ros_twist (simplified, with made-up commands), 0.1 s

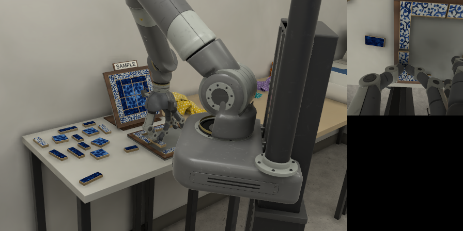R 293 -351 860, 0 0 -100, -63 -77 0, 2, tips 0 -15 176, 30 108 170, 0 10 178, -30 108 170. Base. Camera 53 917 1482, 14 -91 -39, -98 -17 6

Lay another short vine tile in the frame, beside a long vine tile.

twist: {linear: {x: -0.005, y: -0.005, z: -0.033}, angular: {x: -0.05, y: 0.04, z: -0.01}}
gripper: {position: 0.000}
thumb: {thumb_x: 0.000, thumb_y: 0.000, thumb_z: 0.000}
index: {index_x: 0.000, index_y: 0.000, index_z: 0.000}
middle: {middle_x: 0.000, middle_y: 0.000, middle_z: 0.000}
ring: {ring_x: 0.000, ring_y: 0.000, ring_z: 0.000}
cmd_vel: {linear: {x: 0.000, y: 0.000}, angular: {z: 0.00}}
